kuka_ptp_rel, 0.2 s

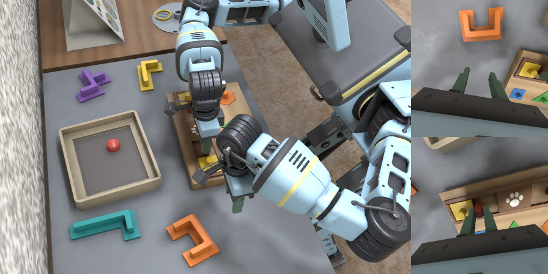R joints 138 1 -91 81 -77 91 -95, 494 70 68, 0 1 -100, -9 -100 -1, 19. L joints 136 54 -80 106 101 -105 50, 497 279 117, 1 -1 -100, -8 -100 1, 44. Torso joints 274. Base. Camera 757 838 1022, -21 -63 -75, -95 32 0

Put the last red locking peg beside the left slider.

R: PTP_REL {A1 -0.37, A2 0.04, A3 -0.27, A4 0.19, A5 -0.32, A6 -0.36, A7 0.08}
R: GRIP(12.7)
